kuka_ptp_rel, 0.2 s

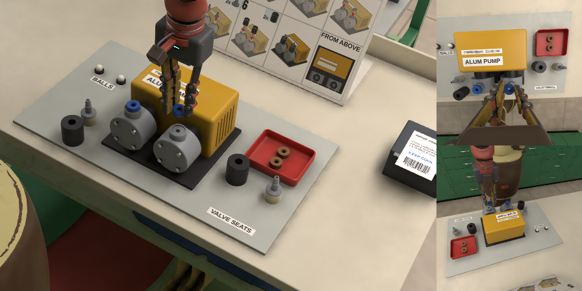R joints 18 6 37 100 1 36 -21, 500 -148 975, 1 0 -100, 5 -100 0, 24. Torso joints 270. Camera -322 -680 1880, 61 33 -72, 55 -83 9

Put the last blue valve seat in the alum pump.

PTP_REL {A1 0.87, A2 0.35, A3 0.89, A4 0.49, A5 -0.04, A6 -1.67, A7 -0.83}
GRIP(14.8)
